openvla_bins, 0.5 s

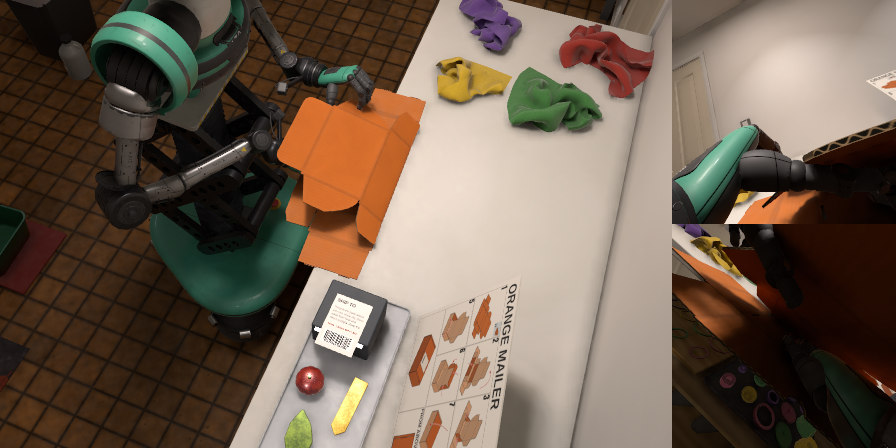R -5 -106 1635, 39 54 74, 91 -10 -41, 29, tips 55 104 75, 27 143 97, 4 154 102, -18 145 98, -40 123 85. L 75 -283 1600, 68 72 15, -57 39 73, 36, tips 102 16 79, 20 -33 108, 5 -37 105, -10 -36 101, -21 -38 93. Base. Camera 2073, 0 -54 -84

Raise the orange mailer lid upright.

128 128 128 128 128 128 38 128 128 128 128 127 128 128 128 128 128 128 127 128 128 128 154 116 92 127 108 148 102 129 131 124 127 123 130 129 128 128 128 128 128 128 128 128 128 128 128
